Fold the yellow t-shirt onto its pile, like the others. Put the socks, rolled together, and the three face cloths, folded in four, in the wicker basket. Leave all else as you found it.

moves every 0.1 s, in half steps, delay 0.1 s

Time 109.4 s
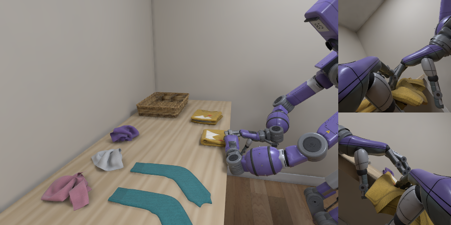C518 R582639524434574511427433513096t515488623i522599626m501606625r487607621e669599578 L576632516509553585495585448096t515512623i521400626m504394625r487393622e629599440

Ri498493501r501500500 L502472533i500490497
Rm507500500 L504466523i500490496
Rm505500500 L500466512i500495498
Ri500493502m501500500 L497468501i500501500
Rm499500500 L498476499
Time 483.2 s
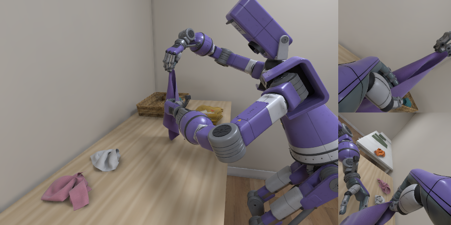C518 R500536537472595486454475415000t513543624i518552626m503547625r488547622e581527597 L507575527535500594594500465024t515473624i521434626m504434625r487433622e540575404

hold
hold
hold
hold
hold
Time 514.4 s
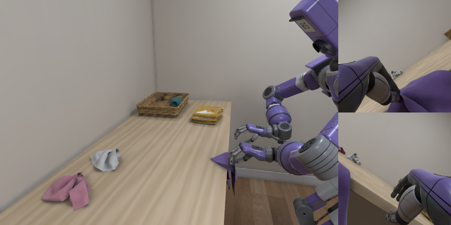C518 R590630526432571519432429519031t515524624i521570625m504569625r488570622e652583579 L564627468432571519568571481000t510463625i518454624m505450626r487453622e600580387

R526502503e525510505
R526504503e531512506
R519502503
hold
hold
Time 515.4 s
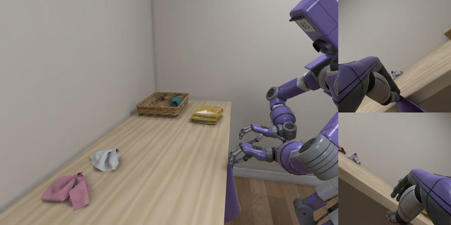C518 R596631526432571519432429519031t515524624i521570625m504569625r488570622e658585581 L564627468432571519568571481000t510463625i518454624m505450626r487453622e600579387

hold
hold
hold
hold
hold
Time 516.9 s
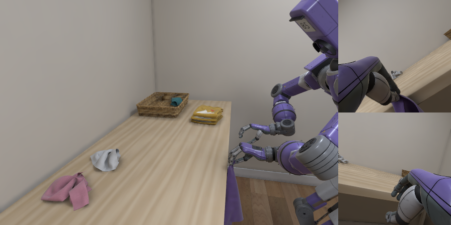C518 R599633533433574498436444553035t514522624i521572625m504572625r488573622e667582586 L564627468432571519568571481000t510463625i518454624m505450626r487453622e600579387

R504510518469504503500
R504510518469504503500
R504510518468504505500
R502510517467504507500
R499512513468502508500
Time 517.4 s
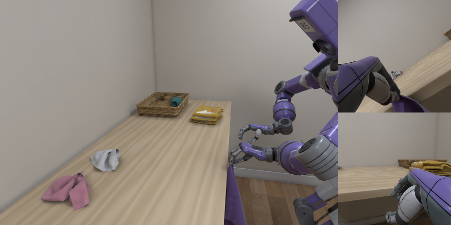C518 R600636537430568479440460569035t515522624i521572625m504572625r488573622e674578589 L564627468432571519568571481000t510463625i518454624m505450626r487453622e600579387

R499512511471500507500
R498512508474500506500e505494503
R496510503476500507500e520508497
R496510500478500506500e554530489
R497510501481500506500e580544480
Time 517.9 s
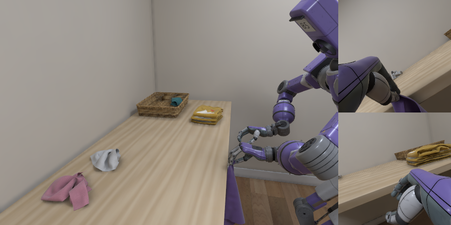C518 R599638538426557464443475578035t515522624i521572625m504572625r488573622e678577590 L564627468432571519568571481000t510463625i518454624m505450626r487453622e600579387

R498506504485500507500e588546473
R495504502485498507500e587550461
R495506504485498507500e590554449
R495510504484498509500e597566423
R494508506482498513500e598576396
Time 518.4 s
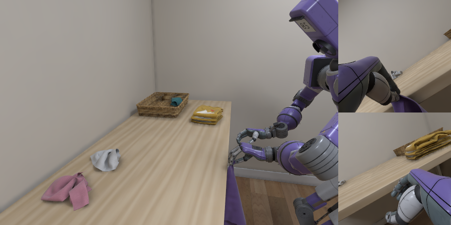C518 R597640538424546454442484580035t515522624i521572625m504572625r488573622e700590581 L564627468432571519568571481000t510463625i518454624m505450626r487453622e600580387

R495508509482500513500e588582368
R493508508484500512500e569584341 L501502498
R494510511488500509500e543582314
R494510511488500509500e506574293
R500518509484498509500e472556309
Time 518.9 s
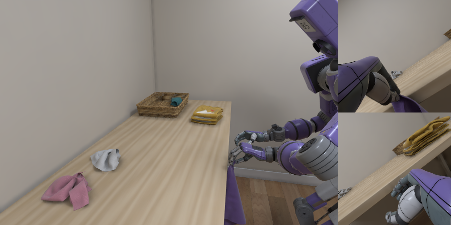C518 R596641540421532448442490581035t515522624i521573625m504572625r488573622e719610546 L564627468432571519568571481000t510463625i518454624m505450626r487453622e600579387

R496520503479496514500e455536375
R490518501474496518500e450522436
R486516504475494521500e454518475
R486516504476494523500e455514491
R486516501476494523500e455514503
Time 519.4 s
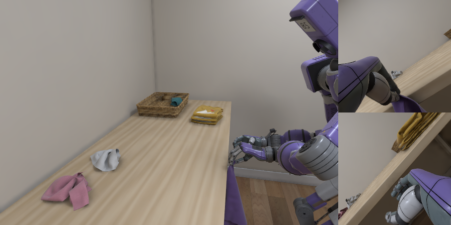C518 R594645541421509440440497580035t515522624i521573625m504572625r488573622e709619518 L564627468432571519568571481000t510463625i518454624m505450626r487453622e600579387

R486514501478494520500e458510509
R488512500483496514500e467508510
R493508501490498510500e477504508
Re488502505
hold
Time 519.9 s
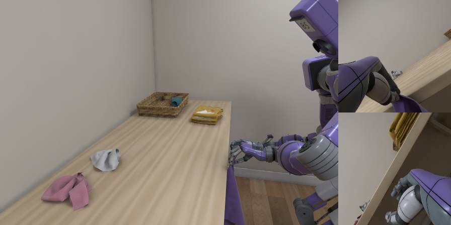C518 R592648541423488437437500578035t515522624i521573625m504572625r488573622e700622519 L564627468432571519568571481000t510463625i518454624m505450626r487453622e600579387

hold
hold
hold
hold
hold
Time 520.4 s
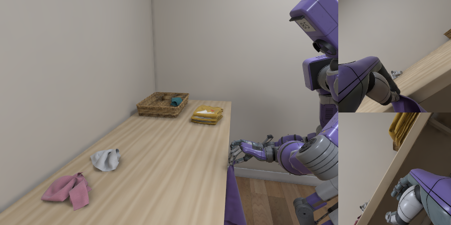C518 R592648541423488437437500578035t515522624i521573625m504572625r488573622e699622519 L564627468432571519568571481000t510463625i518454624m505450626r487453622e600579387

hold
hold
hold
hold
hold
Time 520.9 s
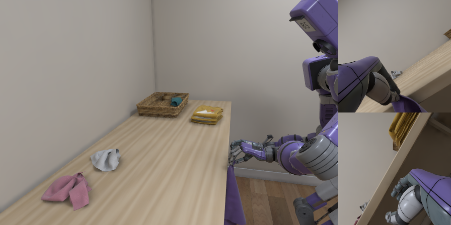C518 R592648541423488437437500578035t515522624i521573625m504572625r488573622e699622519 L564627468432571519568571481000t510463625i518454624m505450626r487453622e600579387

hold
hold
hold
hold
hold
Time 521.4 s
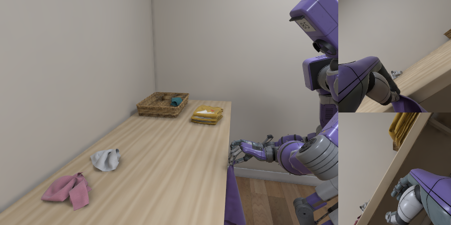C518 R592648541423488437437500578035t515522624i521573625m504572625r488573622e699622519 L564627468432571519568571481000t510463625i518454624m505450626r487453622e600579387

hold
hold
hold
hold
hold
hold
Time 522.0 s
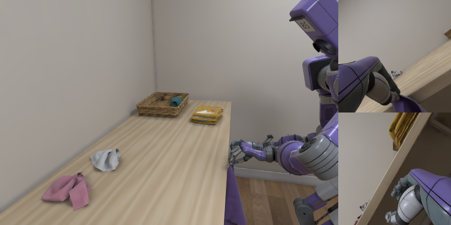C518 R592648541423488437437500578035t515522624i521573625m504572625r488573622e699622519 L564627468432571519568571481000t510463625i518454624m505450626r487453622e600579387

hold
hold
hold
hold
hold
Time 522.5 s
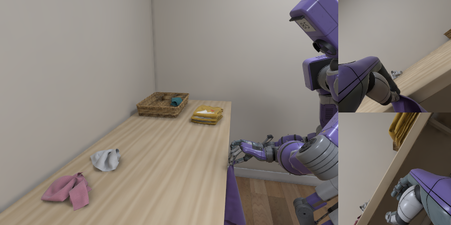C518 R592648541423488437437500578035t515522624i521573625m504572625r488573622e699622519 L564627468432571519568571481000t510463625i518454624m505450626r487453622e600579387

hold
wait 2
R505496503t500495500i500504500m500504500r500505500 L501490498499500493500
R510490503501500498500e520496513 L502478496496500486500
R518484505502500496500e535492524 L502464496494500478500
R522480505502498496500e544490528 L503454495492500473500
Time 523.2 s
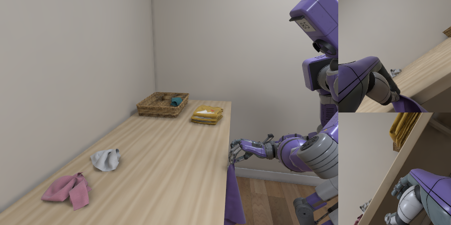C518 R593646542423489437437500578043t514518624i521576625m504576625r488577622e701622520 L564625468436575518572566479000t510463625i518454624m505450626r487453622e600577385

R522474505503498495500e544486531 L503444495494500469500
R520470504505498496500e543482535 L505440496494500469500
R519466503505498496500e542480539 L502432496491500470500
R516464504505496496500 L502430496490500472500
R510458503505496496500 L502424496490500476500
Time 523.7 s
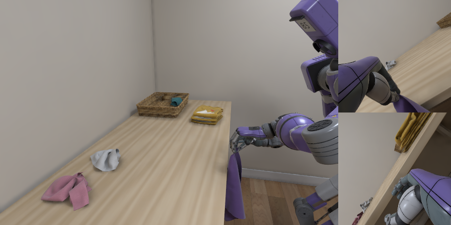C518 R598639543424494436436500577044t514517624i521576625m504576625r488577622e713617529 L566610466458590513587543476000t510462625i518454624m505450626r487453622e597564381

R504454500505494496500 L500420500490500481500
R498454499504494497500 L499422502492500486500e486444508
R496452498504494497500 L498422504492500489500e487444511
R493448496504494497500 L497420505494500490500e489446512
R490448492504492497500 L495420504493498492500
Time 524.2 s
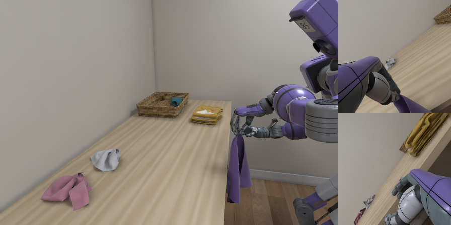C518 R599627542427500432432500573044t514517624i521576625m504576625r488577622e719612539 L566589466472596506592529473000t510462624i518454624m505450626r487453622e595550381

R489448492502492496500 L497422505495500493500
R487444491502492496500 L494420506495500493500
R485444490504492497500 L493420508495500493500
R484448487504492497500e491482541 L493422508494498494500e493452521
R481448485505490496500e475456575 L491422509495498497500e495450522
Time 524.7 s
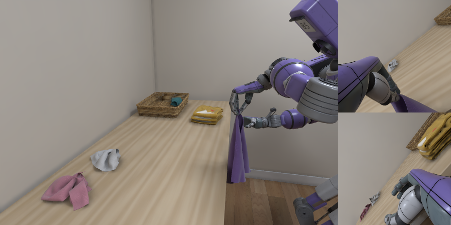C518 R595613540432504427427500568044t514517624i521576625m504576625r488577622e719604556 L565569468478598501594522472000t510462624i518454624m505450626r487453622e592538385

R477446483505490496500 L491422509495500497500
R470450479506486494500 L487422511493500496500
R464454474506484494500e439452574 L483428514490500497500
R452456467507484495500e422458567 L476434519490500501500
R441464463507484495500 L470444522490500506500
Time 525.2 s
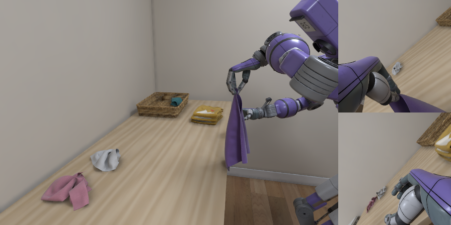C518 R588601534441510420420500559044t514517624i521576625m504576625r488577622e709592576 L562549470481598495594517471000t510462624i518454624m505450626r487453622e590527391

R434472462505484496500 L466456525489500508500
R433478463505486496500 L463464525490502510500
R433482463506486497500 L463472525491502513500
R436484463505486498500 L466476525491502513500e497478530
R447488468504488497500 L473484520492502510500
